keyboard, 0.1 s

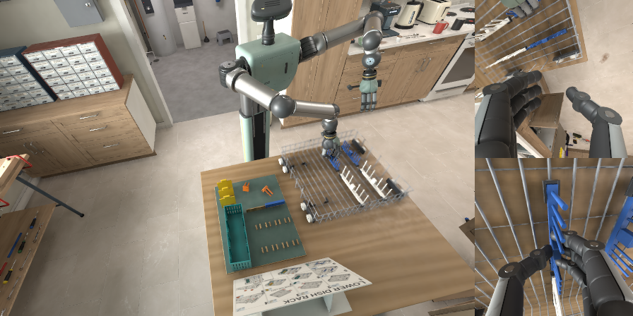R 453 965 814, 21 97 -16, 95 -16 28, 5, tips 0 -9 143, 23 5 146, 0 14 147, -23 8 146. L 605 714 931, 13 96 -25, 25 21 94, 35, tips 0 27 145, 23 -26 146, 0 -26 146, -23 -26 147. Base. Camera 1014, -7 75 66, 100 10 0

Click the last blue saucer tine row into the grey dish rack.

R> x5
